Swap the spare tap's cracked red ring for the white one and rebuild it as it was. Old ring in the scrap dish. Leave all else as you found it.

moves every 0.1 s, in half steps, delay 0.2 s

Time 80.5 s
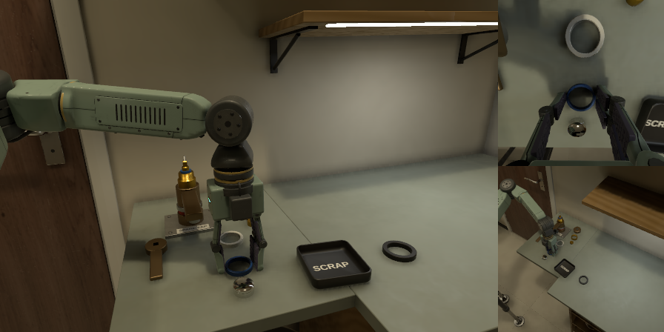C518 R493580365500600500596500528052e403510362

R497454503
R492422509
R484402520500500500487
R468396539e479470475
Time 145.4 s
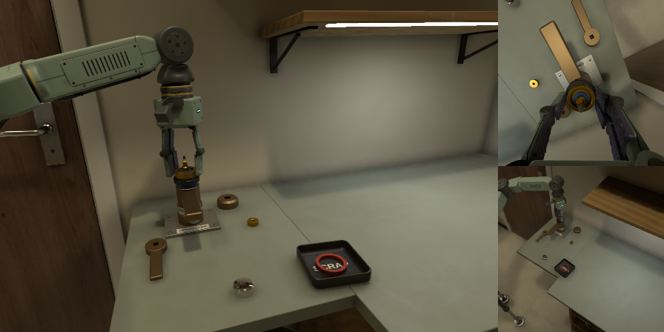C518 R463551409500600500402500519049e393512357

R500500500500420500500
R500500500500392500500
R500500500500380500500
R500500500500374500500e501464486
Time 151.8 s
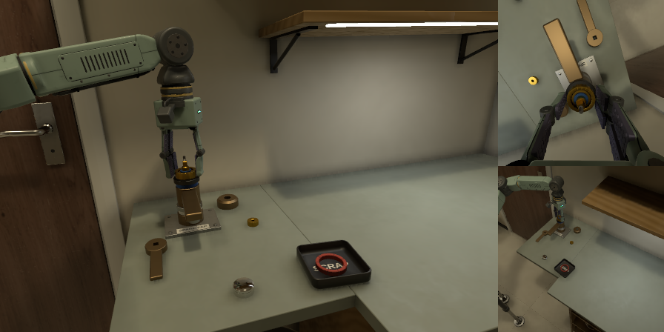C518 R463551409500600500400500504049e393508355

R500500500500374500500e505460484
R500500500500372500500e503480493
R500500500500370500500e501492496
R500500500501374498500e497508503
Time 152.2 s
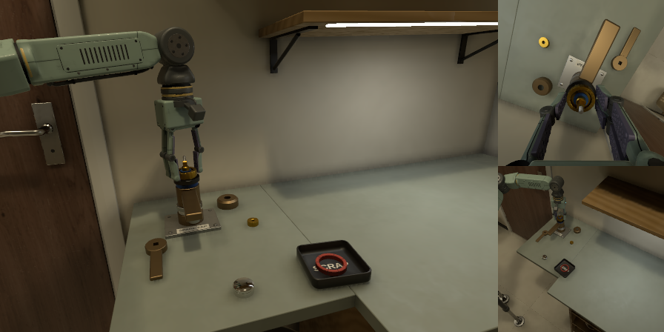C518 R463551409500600500432500427049e393502353

R499500502500374500500e498500499
R500500500500372500500e499504502
R500500500500372500500e500500500
R500500500500372500500e500496497
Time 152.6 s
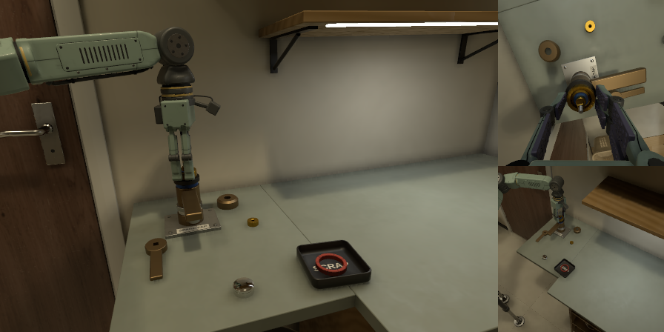C518 R463551409500600500514500401049e393501353

R500500500500372500500e500500500
R500500500500372500500
R500500500500372500500e499504502
R500498500502374501500e498500499
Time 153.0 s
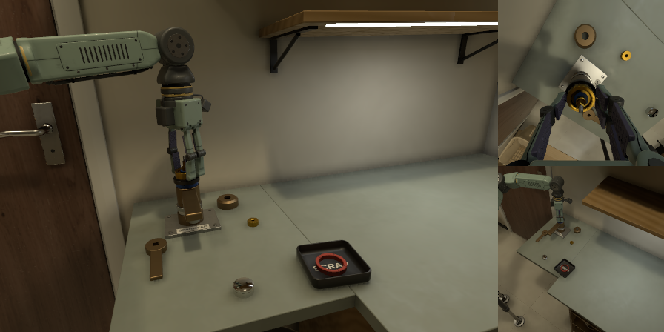C518 R464551409500600500587500450049e394501353

R500500500500374500500e499506502
R500500500500372500500e500500500
R500500500500372500500e499506502
R500500500500380500500e499504502
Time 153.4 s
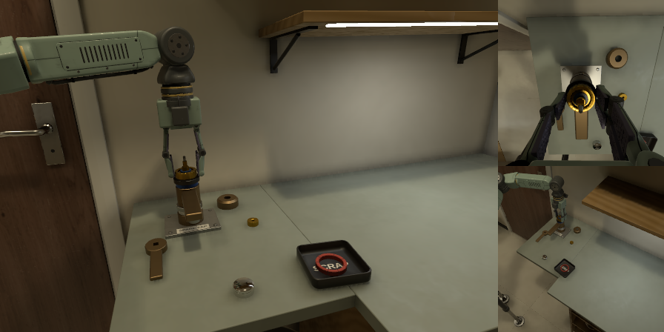C518 R463551409500600500593500536049e394501352

R500500500500390500500
R500500500500412500500e501490496
R500500500500440500500e499506502
R500500500500468500491e497520507
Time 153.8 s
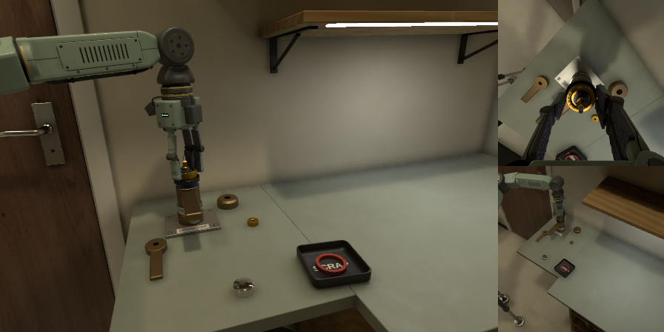C518 R463551409500600500538500593049e393501352

hold
R500500500
hold
hold
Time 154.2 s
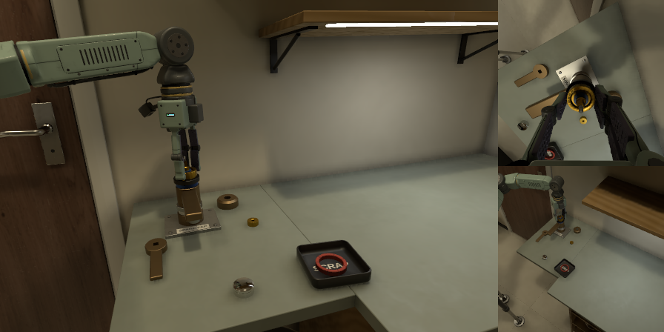C518 R463551409500600500518500598046e393502353

R500500500500500500493
R500500500500522500504
R500500500500564500500
R500500500500600500500
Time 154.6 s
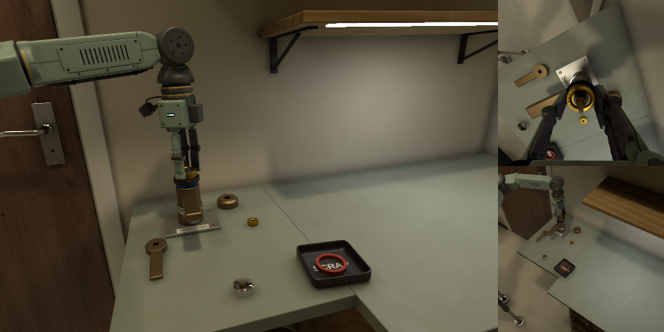C518 R463551409500600500519500598045e393502353

R500500500500620500500
R500500500500624500500
R500500500500626500500
R500500500500628500500e499512504
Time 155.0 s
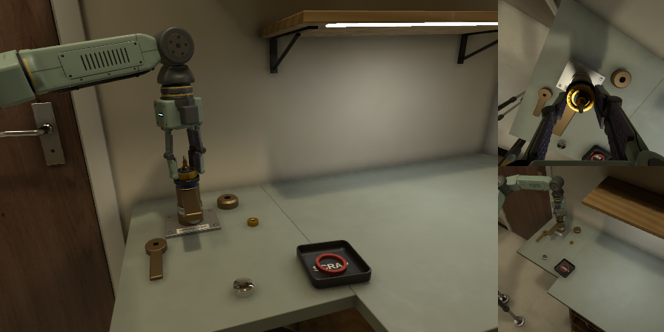C518 R463551409500600500578500563045e393506355

R500500500500626500500e500502500
R500500500500628500500
R500500500500630500500e500500500
R500500500500628500500
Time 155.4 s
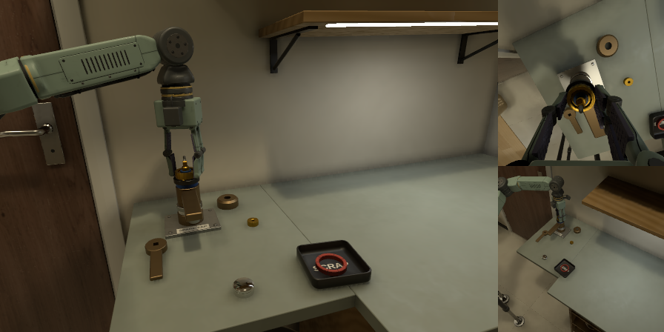C518 R463551409500600500598500478045e393509356

R500500500500628500500e500504503
R500500500500628500500e501492498
R500500500500628500500
R500500500500628500500e502504501
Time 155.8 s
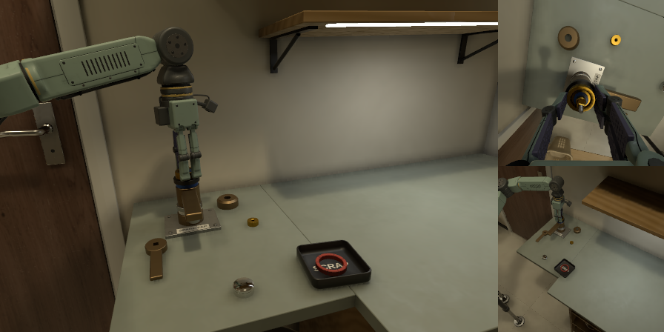C518 R463551409500600500544500410045e393511356

R500500500500626500500e501494498
R500500500500628500500
R500500500502628501500e502500501
R500500500500628500500e501494498
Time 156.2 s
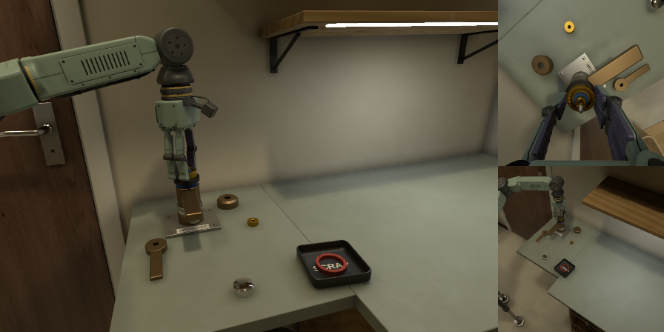C518 R463551409501600500457500410045e393510356

R500500500500630500500
R500500500500622500500e500504503
R500500500500616500500e501494498
R500500500500588500500
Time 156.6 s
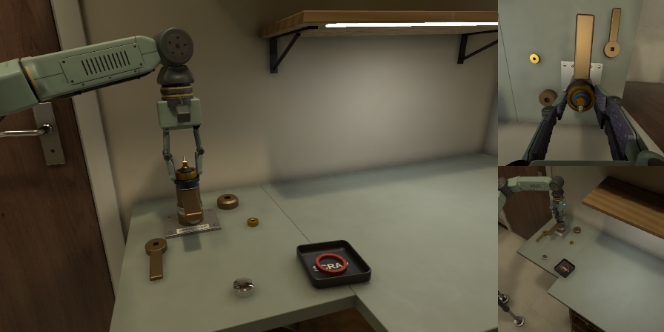C518 R463551409500600500402500478045e393510356

R500500500500546500500
hold
hold
hold
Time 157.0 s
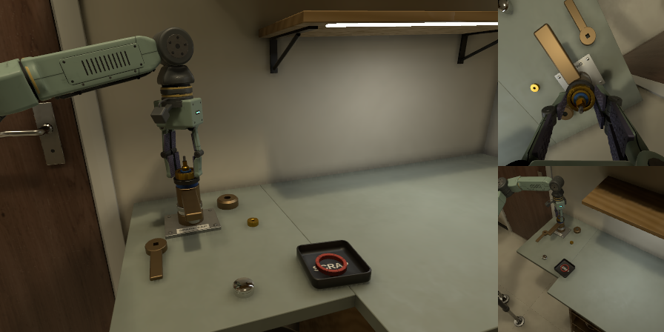C518 R463551409500600500404500528045e393510356

R500500500500500500510
R500500500500500500504
hold
hold
R500500500500480500500
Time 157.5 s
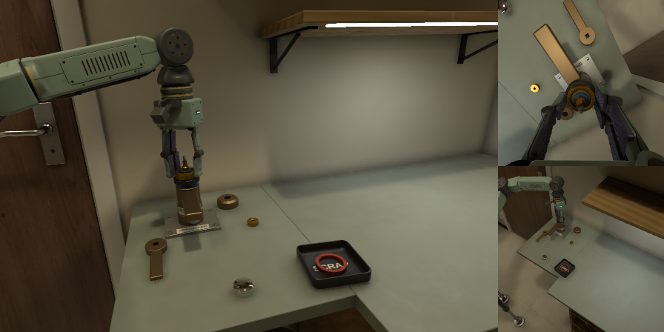C518 R463551409500600500404500529049e393510356

R500500500500444500500
R500500500500410500500
R500500500500388500500
R500500500500378500500
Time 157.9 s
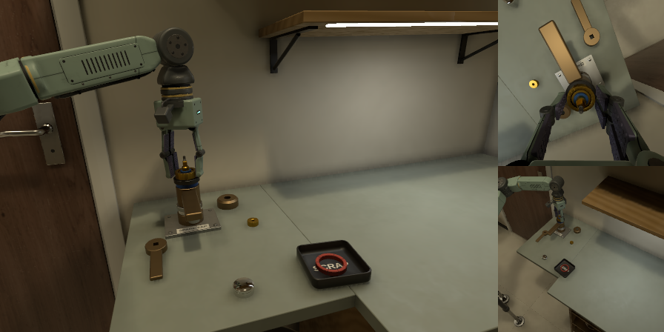C518 R463551409500600500401500512050e393509356

R500500500500372500500
R500500500500374500500
R500500500500372500500e502482494
R500500500500374500500
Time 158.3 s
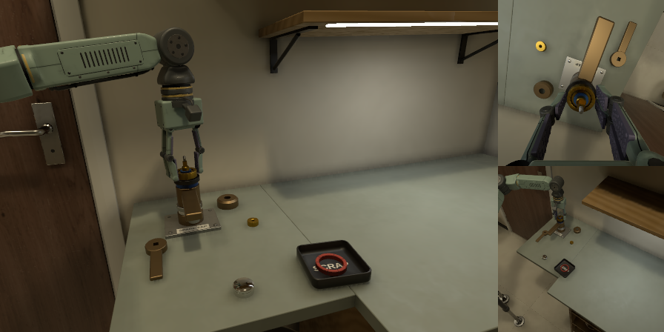C518 R463551409500600500424500435050e393503354

R500500500500372500500e499506502
R498500499500372500500
R500500500500370500500e497510503
R500498500502374501500e500498500
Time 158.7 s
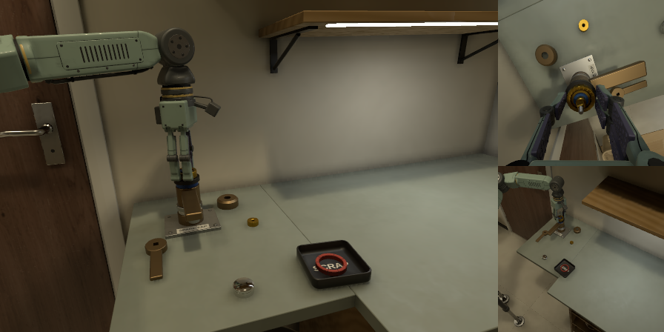C518 R464551409500600500503500400050e394500352

R500500500500372500500e500500500
R500500500500370500500e498500499
R500500500500372500500
R500500500500374500500e499504502
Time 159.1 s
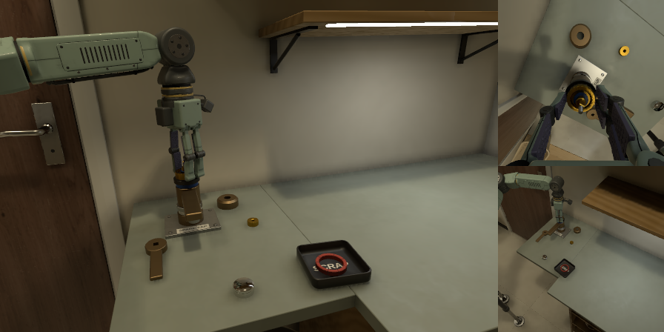C518 R464551409500600500581500441050e394501352

R500500500500374500500e498502499
R500502500500374500500e497512503
R500500500502372501500
R500500500500380500500e499504502
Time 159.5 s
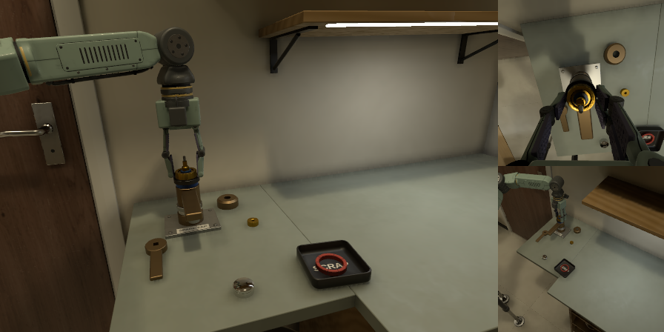C518 R464551409500600500597500526050e393501353

R500498500500392500500e499504502
R500502500500416500500
R500500500500444500500
R500500500500470500486
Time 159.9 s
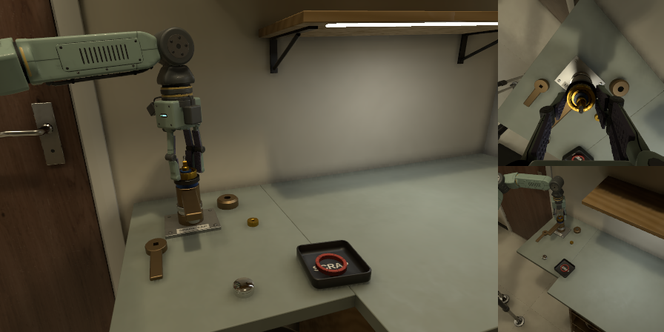C518 R463551409500600500544500590050e393501353

R499500502500486500500
R500500500
hold
hold
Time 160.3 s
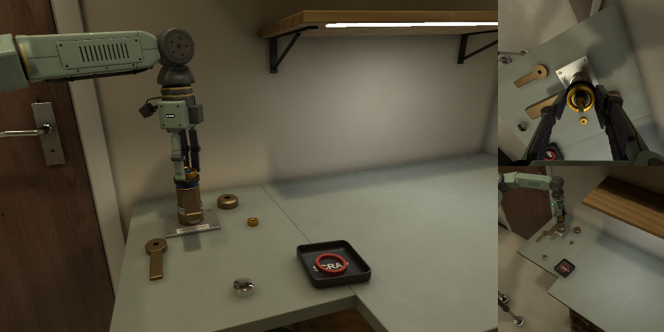C518 R463551409500600500518500598045e394499352

hold
hold
hold
R500500500500524500500
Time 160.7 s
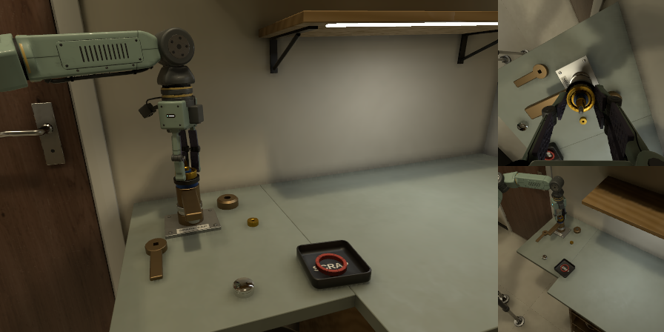C518 R463551409500600500518500598045e394499352

R500500500500564500500
R500500500500600500500
R500500500500618500500e496538515
R500500500500626500500
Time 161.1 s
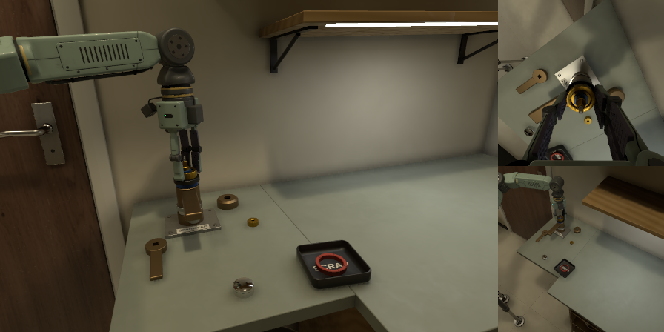C518 R463551409500600500537500593045e393501353

R500500500500626500500
R500500500500628500500
R500500500500626500500
R500500500500628500500e502500501
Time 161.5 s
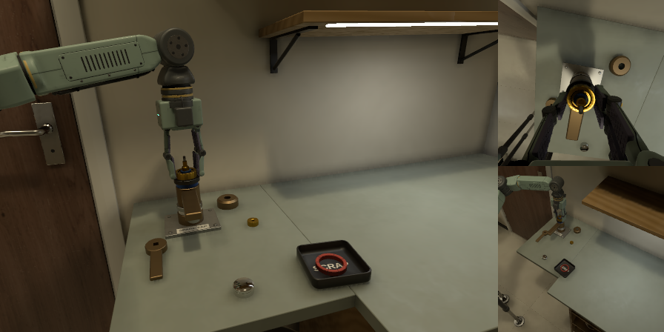C518 R463551409500600500594500533045e393508355

R500500500499628502500
R500500500499626502500e500498500
R500500500499630502500e500498500
R500500500500628500500
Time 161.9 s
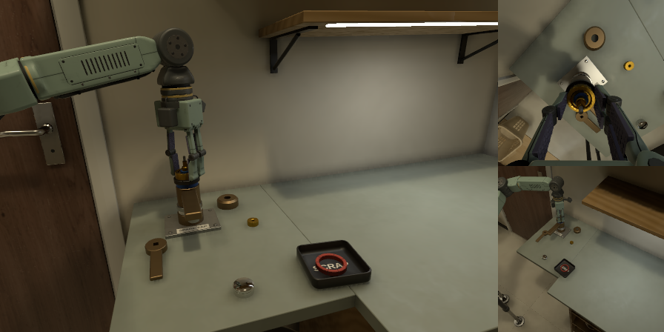C518 R463552409500600500585500447045e393510356

R500500500500626500500e501496498
R500500500500628500500e501494498
R500500500500626500500
R500500500500630500500e500498500
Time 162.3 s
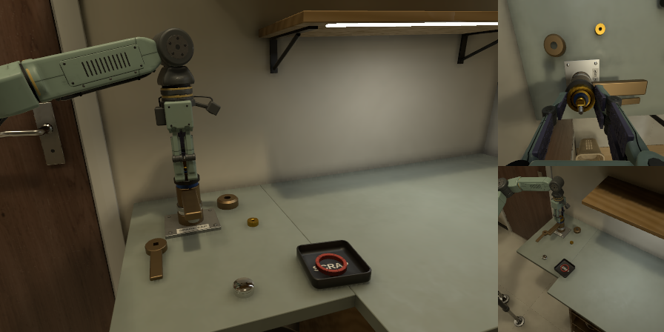C518 R463552409500600500510500401045e393510356

R500500500500626500500
R500500500500630500500e502502501
R500500500500628500500e501494498
R500500500500624500500
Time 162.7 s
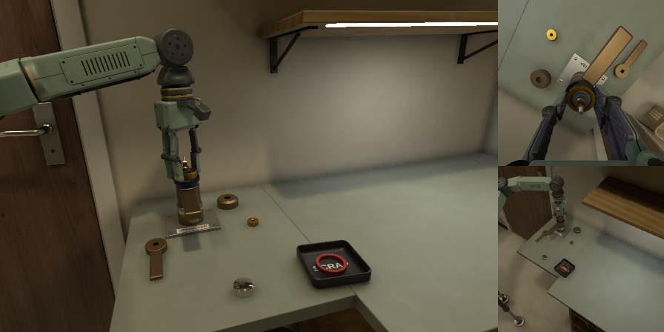C518 R463552409500600500429500430045e393510356

R500500500502618501500
R500500500500592500500
R500500497500552500500
hold
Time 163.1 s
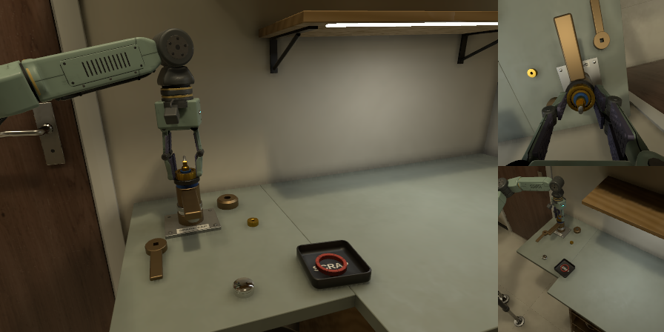C518 R463552409500600500400500506045e393511356

hold
R500500500499504502510
R500500500499504502504
R500496500500502500511
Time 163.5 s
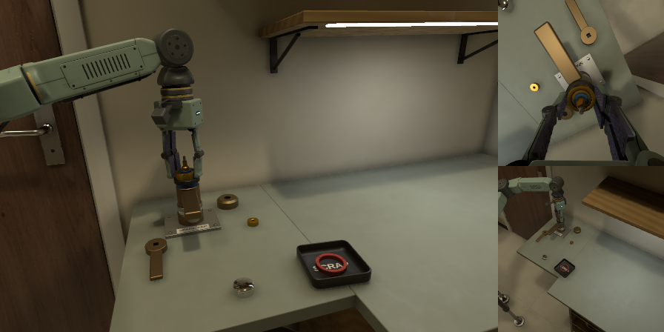C518 R464552409501600500404501527045e393513357

R500478500
R502456501500492500500
R505430507500470500500
R514416514500446500510e535438498
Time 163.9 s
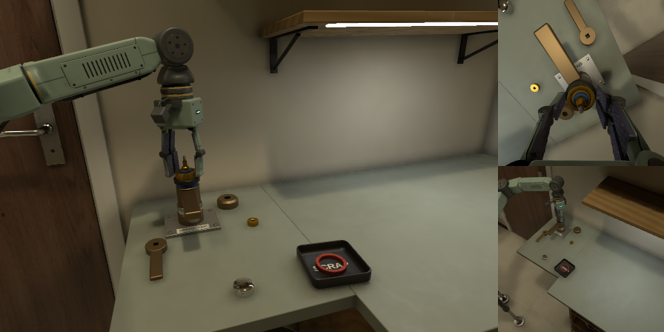C518 R463550409500600500404500528056e393512357

R529412531500424500500
R545426547500410500500
R554464560500404500500
R559508566502404501500
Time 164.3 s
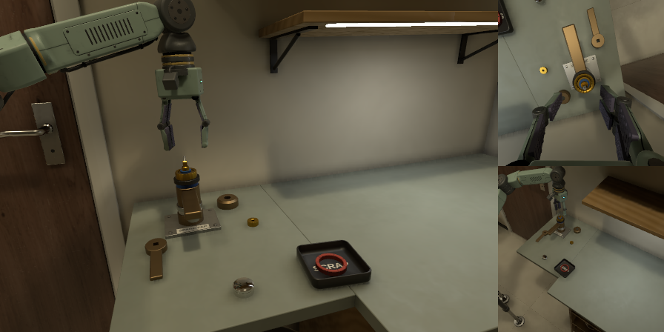C518 R466534412500600500400500494067e400501357

R552558560502402501500
R545592549502394501500
R531614535503390500500
R523622526503390500500
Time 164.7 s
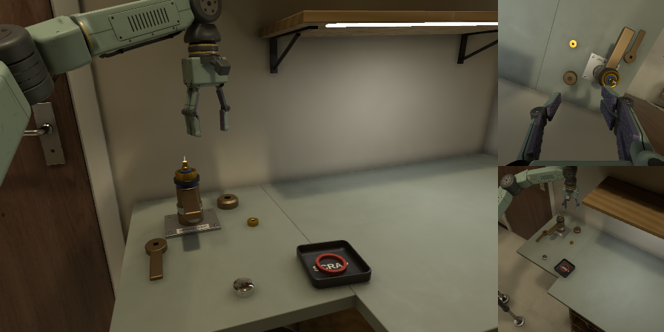C518 R478534424500600499427499432067e417498363

R513622516501396498500
R508618509501404498500
R505594504501432498500
R502566501500462500500
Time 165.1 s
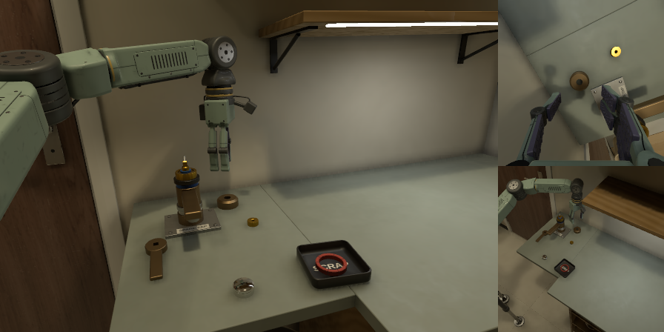C518 R483557430500600500495500400067e419506367

R500536500500486500500
R500516500
hold
hold
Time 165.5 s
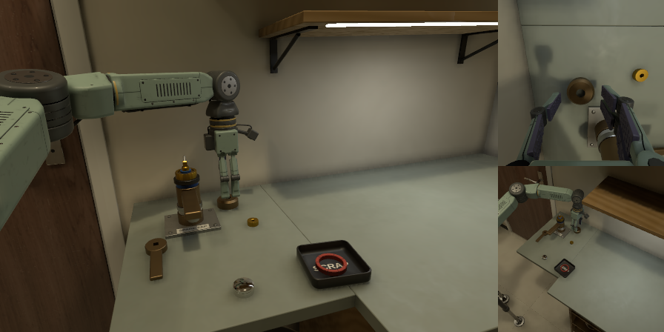C518 R483572431500600499528500404067e418511368

hold
R498514499
R498528499
R500536500
R500530500500498500494
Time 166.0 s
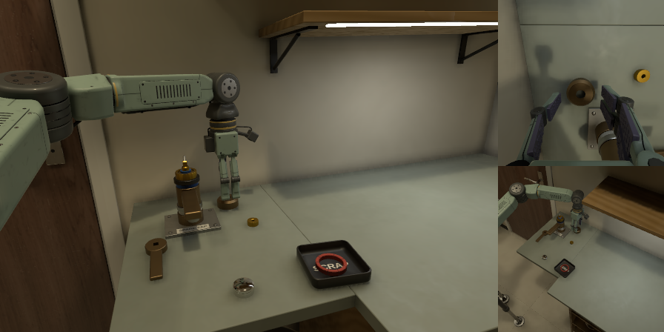C518 R483573431500600500528500404067e418512368

R500520500
R500512500
hold
R500502500
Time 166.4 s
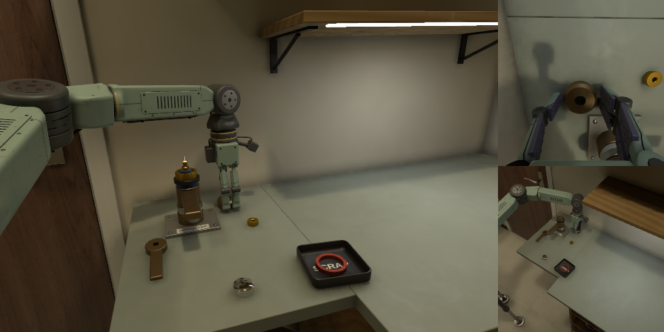C518 R483579430500600500528500404062e417515369

R500500500500500500487
hold
hold
hold
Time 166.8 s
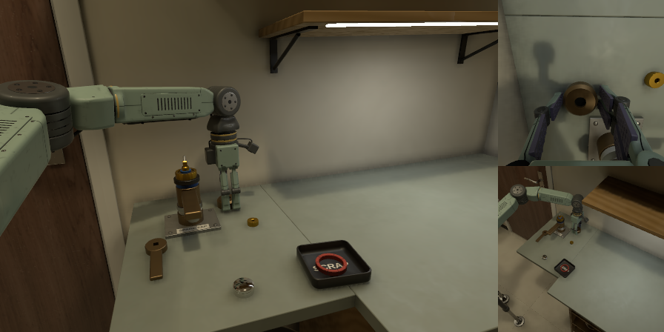C518 R483580430500600500528500404058e417515369

hold
R500500500500500500492
hold
hold
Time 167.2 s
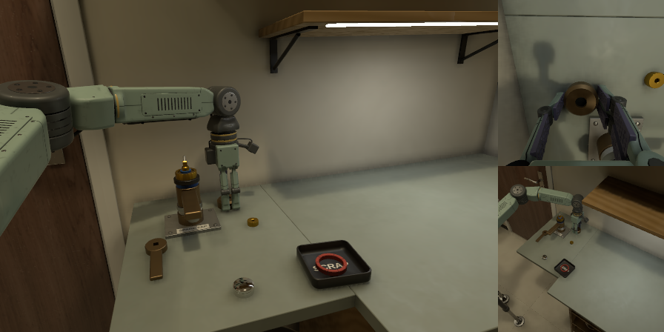C518 R483580430500600500528500404054e417515369

R498480499500496500500
R498454499500486500500
R495418496500456500500
R491392492500424500500
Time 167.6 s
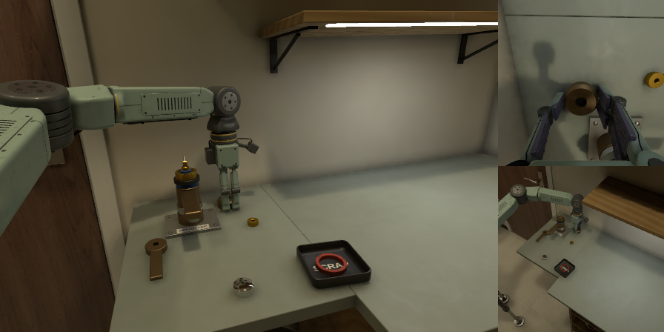C518 R483579430500600500529500404054e417514369

R484378482500402500500e495434475
R476380473500396500500e483446473
R464386458500392500500e467458471
R450398447499392502500e452460464
